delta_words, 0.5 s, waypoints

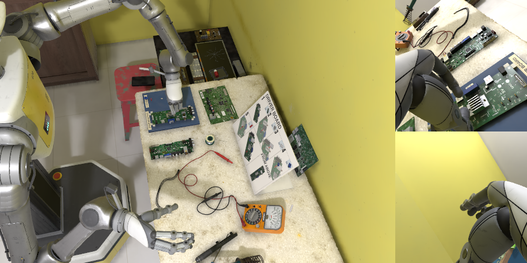R -20 886 288, 93 18 31, 35 -36 -86, 104, tips 9 -10 133, 25 112 135, 7 113 135, -11 113 131. L -80 1220 911, 0 100 0, -21 0 98, 7, tips 17 -33 122, 18 -68 123, 7 -46 79, -11 -44 71. Base. Camera 1279, 2 84 54, 100 -3 0

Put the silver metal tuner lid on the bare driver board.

R right 0 L right 3 up 5 away 3 ccw 1 open 3t499502500i499498500m500499501r500500500 B500500500
